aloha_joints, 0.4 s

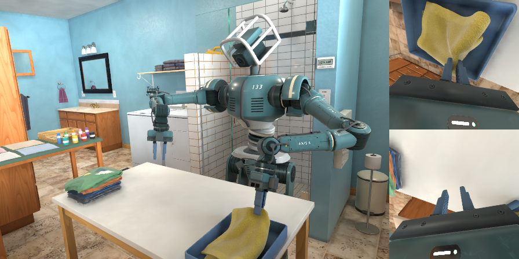R joints 86 62 -92 114 78 -80 13, 447 -265 1029, 18 1 -98, -64 76 -11, 28. L joints 55 51 -68 103 51 -75 140, 517 253 950, 37 1 -93, -93 0 -37, 10. Torso joints 494. Base. Camera 1231 593 1382, -76 -62 -20, -62 78 -5
[0.960, 0.899, -1.180, 1.800, 0.897, -1.307, 2.441, 0.09, 1.497, 1.077, -1.599, 1.997, 1.361, -1.388, 0.235, 0.26, 0.494, 0.000, 0.000, 0.000]

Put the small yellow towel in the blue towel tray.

[0.966, 0.903, -1.172, 1.811, 0.903, -1.316, 2.442, 0.05, 1.497, 1.078, -1.599, 1.997, 1.361, -1.388, 0.235, 0.26, 0.494, 0.000, 0.000, 0.000]
